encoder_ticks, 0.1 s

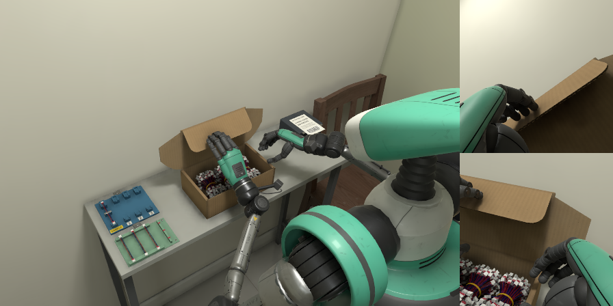R joints 21 30 -25 124 21 -50 47, 533 -56 931, 36 54 -76, 90 1 43, 34, tips 15 23 125, 21 71 125, 4 72 125, -13 72 122, -27 74 109. L joints 27 30 -48 110 -81 -52 100, 584 91 980, 98 0 -22, -22 -1 -98, 84, tips 15 2 124, 21 -96 125, 4 -97 125, -13 -97 122, -28 -97 106. Torso joints 225. Base. Camera -170 584 1731, 62 -44 -65, -56 -83 2
2285,2391,1768,3461,2284,1475,2578,34,15,23,125,21,71,125,4,72,125,-13,72,122,-27,74,109,2352,2394,1506,3295,1128,1462,3186,84,15,2,124,21,-96,125,4,-97,125,-13,-97,122,-28,-97,106,225,0,0,2048

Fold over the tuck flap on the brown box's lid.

2284,2390,1767,3458,2282,1478,2577,39,11,17,125,21,71,125,4,72,125,-13,72,122,-27,74,109,2327,2409,1509,3348,1119,1442,3164,80,15,2,124,21,-92,125,4,-93,126,-13,-97,122,-28,-97,106,225,0,0,2048
